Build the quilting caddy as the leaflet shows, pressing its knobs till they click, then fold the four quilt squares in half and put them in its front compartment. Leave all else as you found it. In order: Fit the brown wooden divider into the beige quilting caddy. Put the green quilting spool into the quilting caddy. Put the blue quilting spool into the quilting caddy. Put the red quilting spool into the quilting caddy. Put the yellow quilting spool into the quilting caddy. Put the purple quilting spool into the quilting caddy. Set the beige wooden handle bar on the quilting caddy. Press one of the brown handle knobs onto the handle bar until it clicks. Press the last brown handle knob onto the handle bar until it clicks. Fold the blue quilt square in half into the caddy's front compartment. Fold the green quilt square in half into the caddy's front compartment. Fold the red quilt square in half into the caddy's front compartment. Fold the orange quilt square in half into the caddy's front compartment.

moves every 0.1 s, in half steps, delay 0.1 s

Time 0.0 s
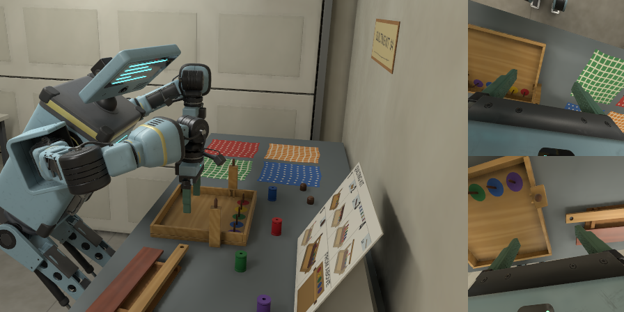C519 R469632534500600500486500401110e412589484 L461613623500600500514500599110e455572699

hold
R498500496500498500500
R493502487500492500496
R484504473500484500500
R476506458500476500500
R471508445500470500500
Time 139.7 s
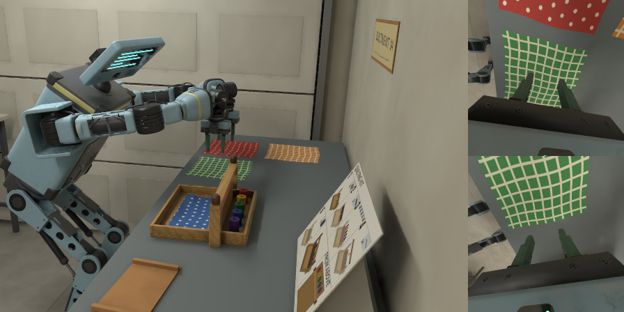C519 R481637669500600500598500479049e424591616 L490637711501600500598499479049e439599767

B500515500
B500511500
B500508500
hold
hold
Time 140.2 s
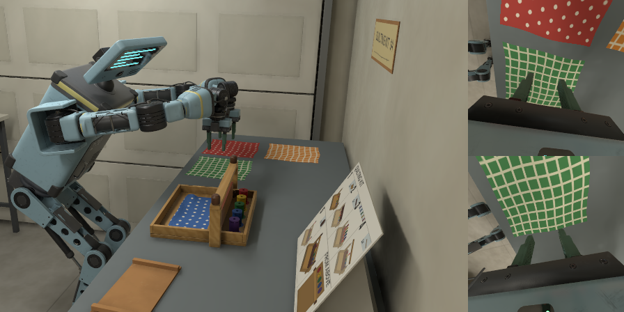C519 R481637676500600500598500479049e425591624 L490637718501600500598499479049e440599774

hold
hold
hold
hold
hold
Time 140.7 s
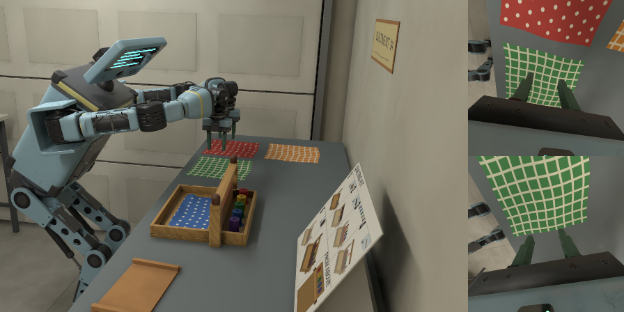C519 R481637676500600500598500479049e425591624 L490637718501600500598499479049e440599774

hold
R500508500 L500508500
R500518500 L500520500
R500536498500498500500 L498536500500498500500
R500550496 L498550500
R500560496500498500500 L498562498500498500500
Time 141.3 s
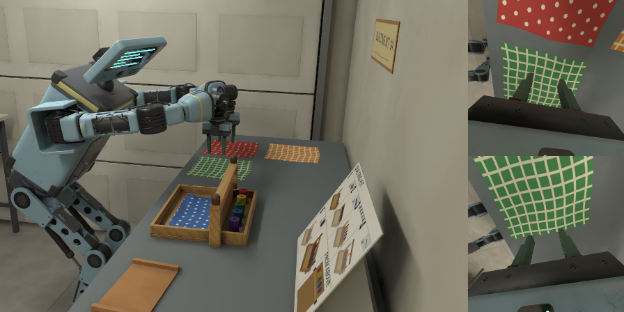C519 R481642675500600500598500480049e425593623 L490642718501600500598499480049e440601775

R502566498 L498566498500498500500
R500564498500498500500 L498564498500498500500
R500558498e501526494 L498558500500498500500
R500546498500498500500e500518498 L498546500500498500500
R500536498e502514502 L500536500
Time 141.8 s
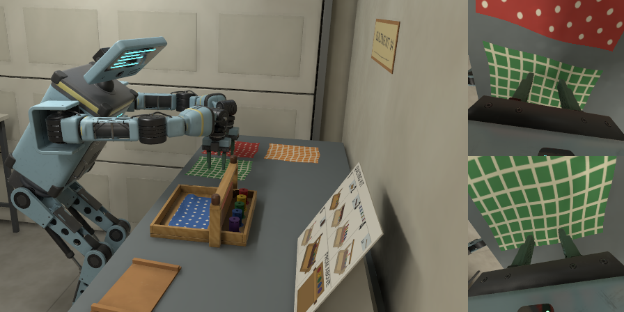C519 R482659675500600500598500482049e426602621 L489659717501600500598499482049e440610776

R500524500 L502526500
R500520500 L500522500
R500512500 L500512500
R500508500 L500508500
hold
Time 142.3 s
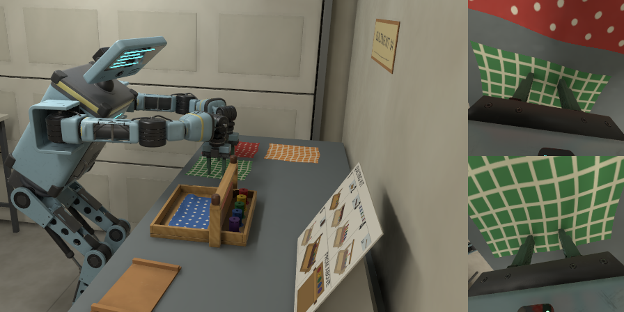C519 R482664675500600500598500482049e426605621 L490663717501600500598499482049e439613776

hold
R500504500500500500494 L500506500500500500494
R500504500500500500490 L500504500500500500490
hold
R502504498500500502497 L500504500500500500497
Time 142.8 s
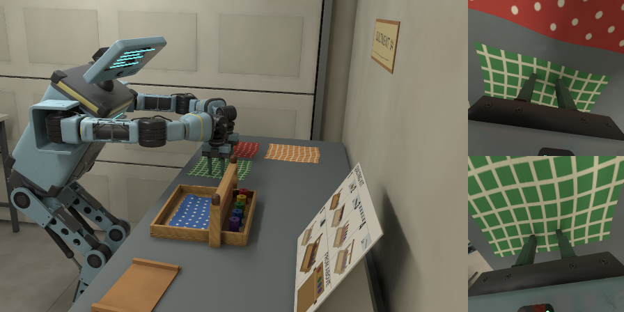C519 R481664675501600500598499482039e426605621 L490664717501600500598499482039e439613776

hold
hold
R500506500500500500495 L500504500500500500495
hold
hold
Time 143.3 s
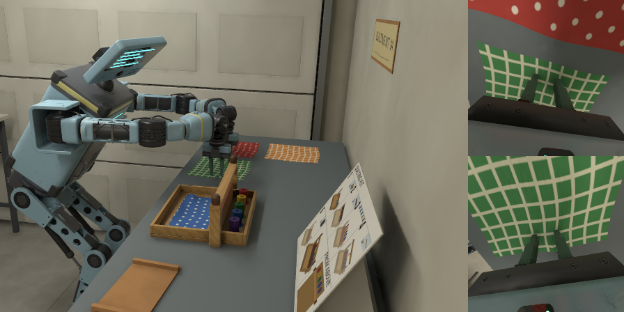C519 R482664675500600500598500482031e426605621 L490664717501600500598499482032e439613776

R498504500500500500493 L502504500502500500493
hold
hold
R500506500500500502500
R500506500500500502494 L500504500500500500494
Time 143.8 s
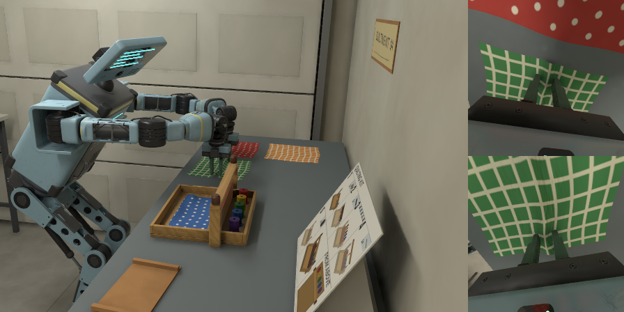C519 R482664675501600500598499482024e426605621 L490663717501600500598500482025e439613776

hold
hold
hold
R500504500500500500494 L500504502500500500494
hold
hold
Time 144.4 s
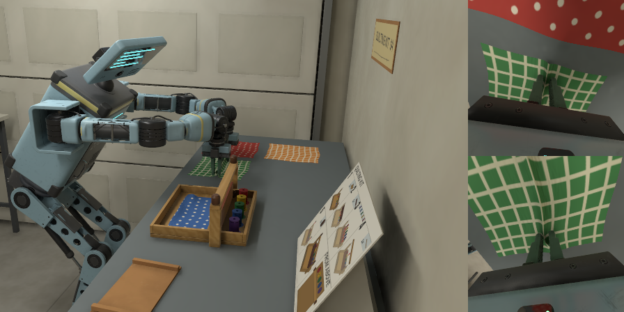C519 R482664675501600500598499482013e426605621 L490663717501600500598499482013e439613776

hold
R500504498500500502495 L500504500500500500494
hold
L500504502500500500503
hold
R500506500500500500495 L500504502500498502495
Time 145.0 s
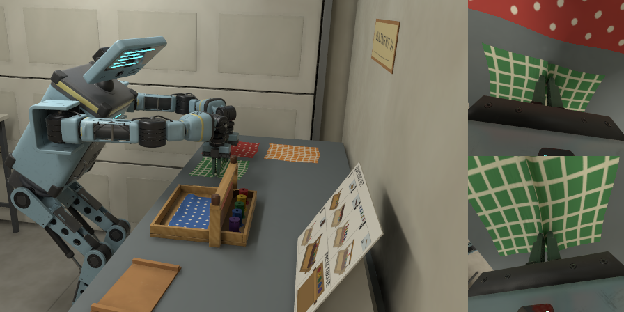C519 R482664675500600500598500482007e426605621 L490663717501600500598498482006e439613777

hold
L500504500502500500500
hold
hold
hold
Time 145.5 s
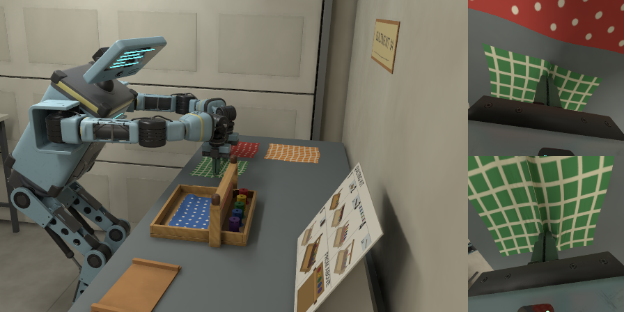C519 R482664675500600500598500482002e426605621 L490663717501600500598499482002e439613776

R500498500 L500498500
R500490500 L500488500
R500472498 L500470500
R500456498 L500456500
R500448500 L500448500
R500446500 L500448500
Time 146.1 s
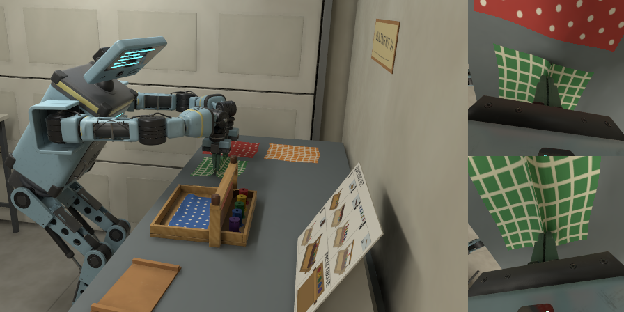C519 R482657674500600500598500482002e426603621 L490657717501600500598499482002e440610776

R500446500 L500446500
R500446500 L500448500
R500448500e497468506 L500446500
R500444500e495464506 L500444500
R500442500e497468510 L498442500
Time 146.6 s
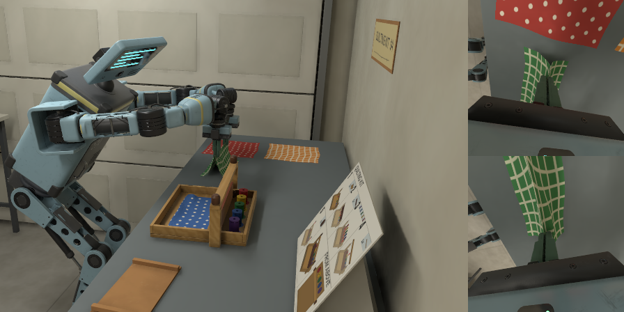C519 R482643674500600500598500482002e426595622 L490642717501600500598499482002e440603775

R500438500e493468509 L500438500e497452494
R500440500 L500440500e497448494
R500444500 L500442500
R500456500 L500456500e495462494
R500470500 L500470500498500500500e494468499
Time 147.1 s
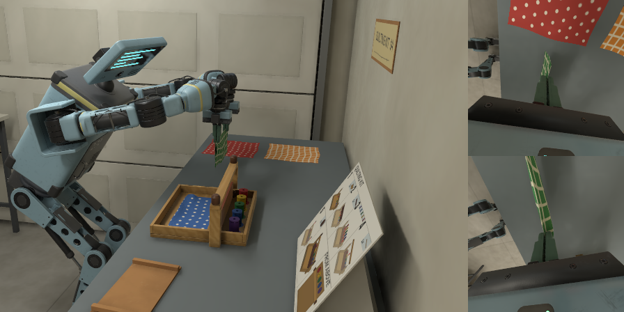C519 R482627675500600500598500482002e424587625 L489627717501600501598499482002e439592773

R500488500 L500488500e496480502
Le498492502
hold
hold
hold
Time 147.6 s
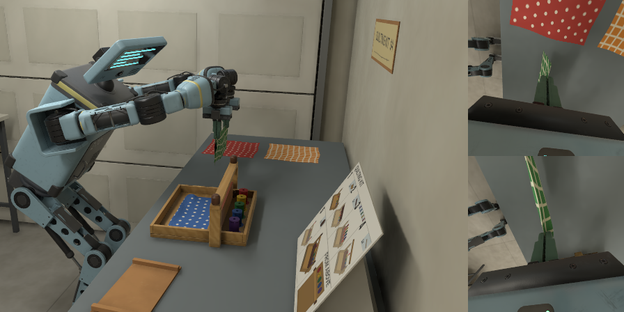C519 R482624675500600500598500482002e424585626 L489624717501600500598499482002e438588773

hold
hold
hold
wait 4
B500497500
B500493500
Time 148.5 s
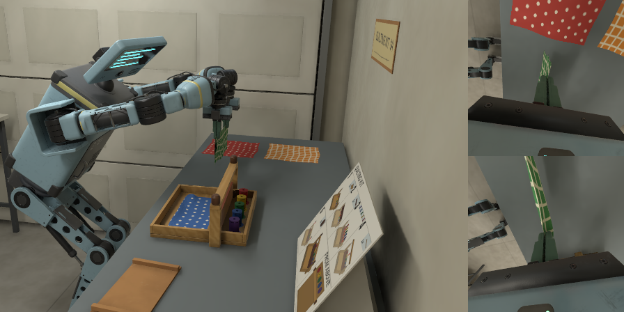C519 R482624675500600500598500482002e424585626 L489624717501600500598499482002e438588773

B500488500
B500485500
B500482500
B500479500
B500476500
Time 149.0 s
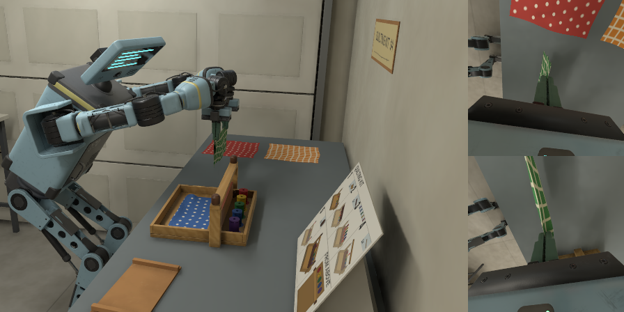C519 R481624668500600500598500482002e423585619 L489624711501600500598499482002e438588767

B499473500
B499470500
B500468500
B500466500
B500464500
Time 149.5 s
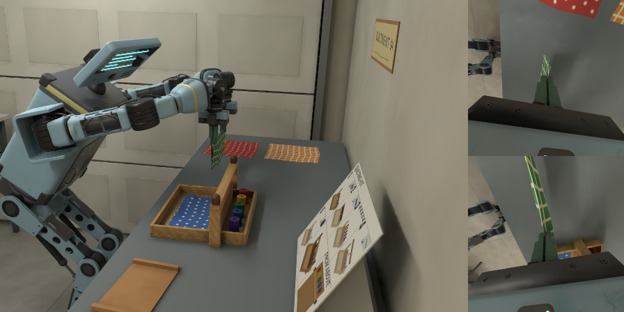C519 R479624654500600500598500482002e421585605 L486624696501600500598499482002e436588752

B499463500
B499462500
B500461500
B500460500
B500460500
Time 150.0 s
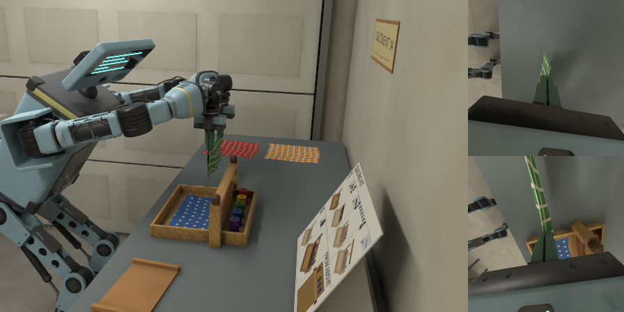C519 R476624634500600500598500482002e419585585 L484624676501600500598499482002e433588732

B499461500
B499462500
B500463500
B500464500
B500465500
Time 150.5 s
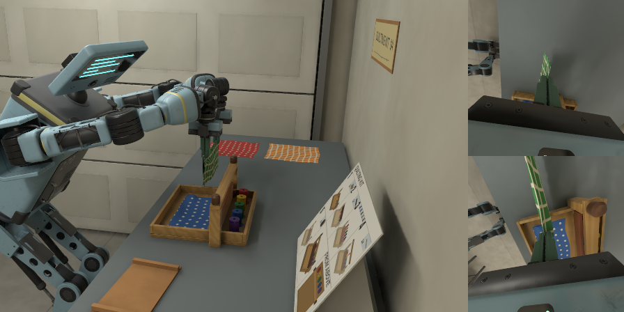C519 R473624613500600500598500482002e416585564 L481624655501600500598499482002e430588712

B500467499
B499470500
B499473500
B500475500
B500478500
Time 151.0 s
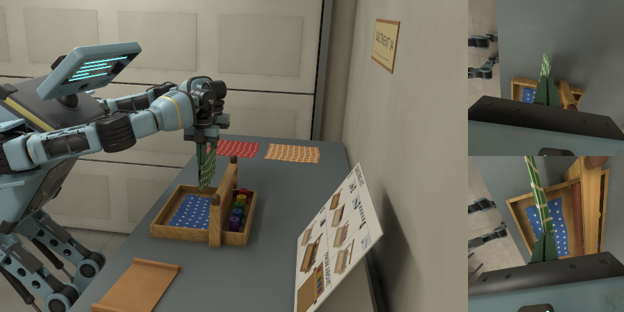C519 R471624596500600500598500482002e413585547 L479624638501600500598499482002e428588695

B500481500
B500485500
B500489500
B500492500
B500495500
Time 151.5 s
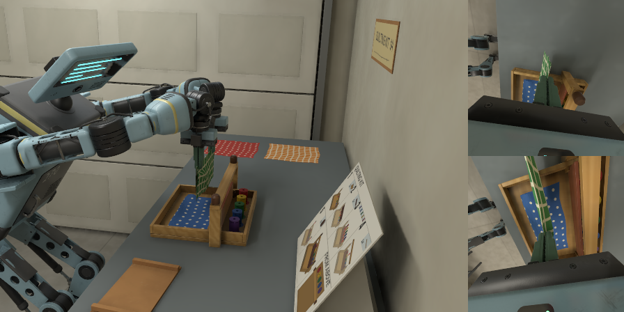C519 R470624587500600500598500482002e412585538 L477624629501600500598499482002e427588685

hold
hold
hold
hold
hold
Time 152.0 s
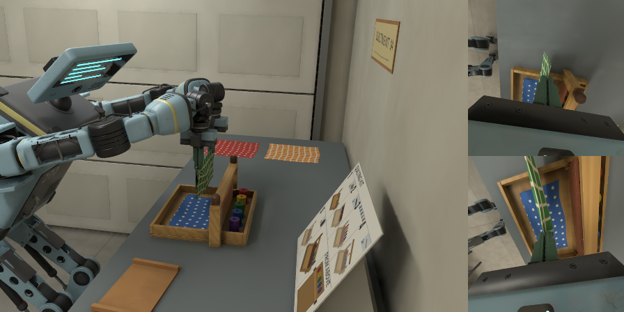C519 R470624586500600500598500482002e412585537 L477624628501600500598499482002e427588684

hold
hold
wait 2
R503500490500500496500 L501500490500500496500
R506500478499498492500 L504500478499498492500
R510498457497496484500 L508498459497496484500
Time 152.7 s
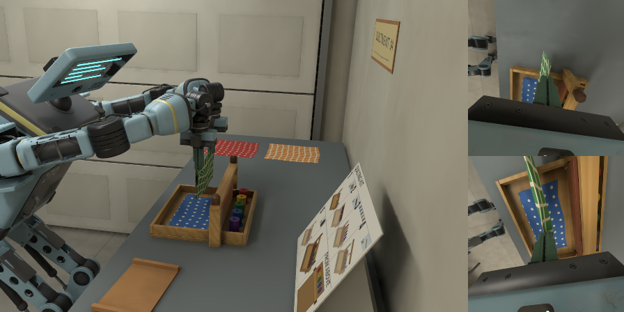C519 R470624584502600500598498482002e412585536 L478624627503600500598497482002e427588684

R515498441496496478500 L511498443496496478500
R518498429496496474500 L510496431496496474500
R518498429496496474500 L512498429496496472500
R520500431496496474500e474494426 L514500433496496472500
R519504437496496474500e474498431 L515504439496496472500
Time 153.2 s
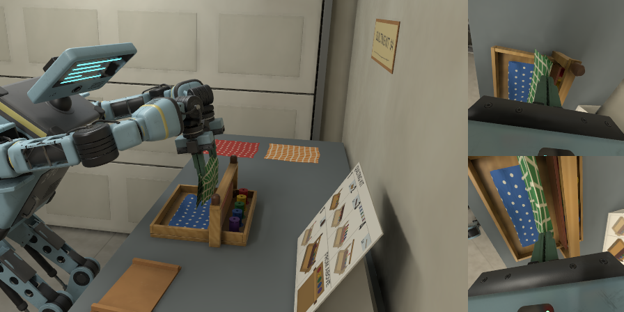C519 R474624568523597497596476486002e409585518 L480624610525597497596475487002e427587678

R519510445496498474500 L515510447496498472500
R516516453496500474500 L516514453496500474500
R515520465498500478500 L517520465496500478500
R510520475498500482500 L512522475498500482500
R507524487499500488500 L507524487499500488500
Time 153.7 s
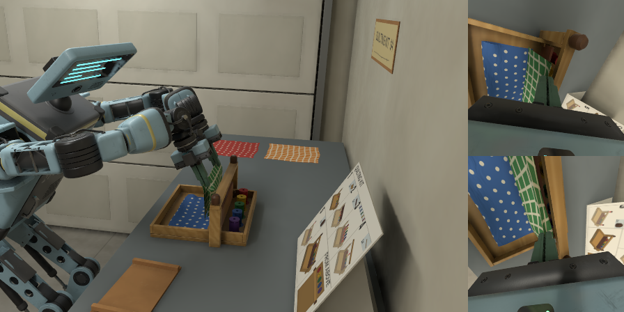C519 R479627555545589495589455489002e403587503 L484627598546589494588454489002e428588672

R502528496499500492500 L502526496501500492500
R494526501 L494524501500500496500
R484518503500500498500 L486520505
R478516502 L480516504
R478518502 L478518502
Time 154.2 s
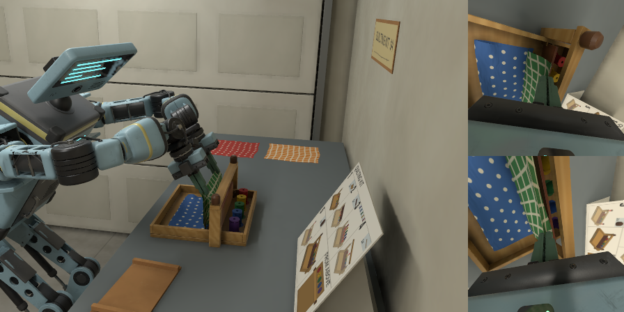C519 R477633554550587494586450489002e401590499 L483633597551586494585449489002e429591673

R478520502 L478522502
R478522504 L478524504
R476522504e495502492 L478524504
R476522504 L476524504
R478522502 L476524504
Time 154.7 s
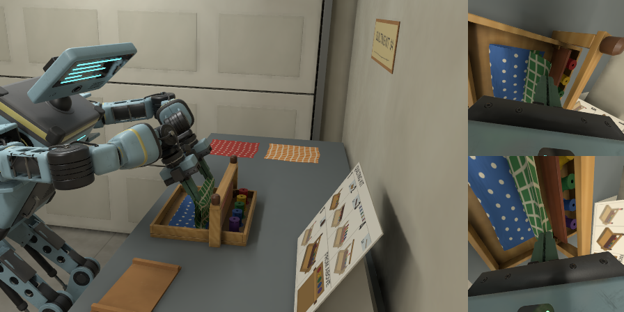C519 R471639555550587494586450489002e400592496 L476639598551586494585449489002e429593676

R478524502 L478524504
R476524504 L478524502e499502506
R476524504 L478524502
R476524502 L476522502
R476524502 L476526504e503538508
